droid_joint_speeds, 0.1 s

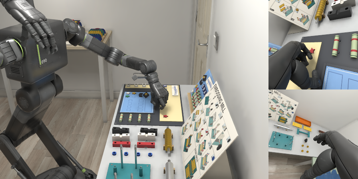R joints 115 58 -54 82 -101 114 -161, 426 -408 548, -1 0 -100, 100 0 -1, 96, tips 15 -12 123, 21 106 124, 4 106 125, -13 107 122, -28 104 102. L joints 37 41 -39 86 54 -59 -3, 543 246 26, 0 0 -100, -88 48 1, 19, tips 17 -23 106, 17 -71 108, 6 -43 74, -10 -40 66, -21 -39 59. Torso joints 347. Base. Camera 1080 -1048 818, -42 80 -44, 89 45 -2

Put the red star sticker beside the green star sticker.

[0.00, 0.00, 0.00, 0.00, 0.00, 0.00, 0.00, 0.00, 0.000, 0.000, 0.000, 0.000, 0.000, 0.000, 0.000, 0.000, 0.000, 0.000, 0.000, 0.000, 0.000, 0.000, 0.000, 0.38, -0.38, -0.10, -0.90, 0.62, 0.07, -1.35, 0.79, 0.000, 0.000, 0.000, 0.000, 0.000, 0.000, 0.000, 0.000, 0.000, 0.000, 0.000, 0.000, 0.000, 0.000, 0.000, 0.000, 0.000, 0.000, 0.00]
